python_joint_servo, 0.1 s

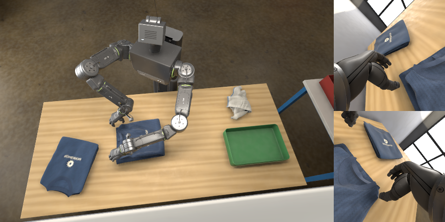R joints 114 10 -135 118 73 -76 152, 447 -87 130, 0 -1 -100, 72 -69 1, 50, tips 13 8 105, 18 71 106, 3 70 105, -11 71 103, -23 70 93. L joints 77 22 -86 68 84 -48 -9, 626 23 130, 0 0 -100, -59 81 -1, 50, tips 13 -8 105, 18 -71 105, 3 -71 105, -11 -71 102, -24 -73 92. Torso joints 744. Base. Camera 757 401 1320, -40 -18 -90, -42 91 1
right.servo_j([1.992, 0.169, -2.349, 2.053, 1.266, -1.325, 2.649])
right.gripper.move(0.050)
right.move_thumb(0.013, 0.008, 0.105)
right.move_index(0.018, 0.071, 0.106)
right.move_middle(0.003, 0.070, 0.105)
right.move_ring(-0.011, 0.071, 0.103)
right.move_little(-0.023, 0.070, 0.093)
left.servo_j([1.342, 0.376, -1.501, 1.194, 1.469, -0.836, -0.157])
left.gripper.move(0.050)
left.move_thumb(0.013, -0.008, 0.105)
left.move_index(0.018, -0.071, 0.105)
left.move_middle(0.003, -0.071, 0.105)
left.move_ring(-0.011, -0.071, 0.102)
left.move_little(-0.024, -0.073, 0.092)
torso.move(0.744)
base.move(0.000, 0.000, 0.000)

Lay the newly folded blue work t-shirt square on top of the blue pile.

right.servo_j([1.990, 0.169, -2.349, 2.049, 1.267, -1.324, 2.646])
right.move_little(-0.023, 0.073, 0.092)
left.servo_j([1.340, 0.371, -1.499, 1.184, 1.473, -0.836, -0.165])
left.move_middle(0.004, -0.070, 0.105)
left.move_little(-0.023, -0.073, 0.092)
base.move(0.000, 0.000, -0.001)
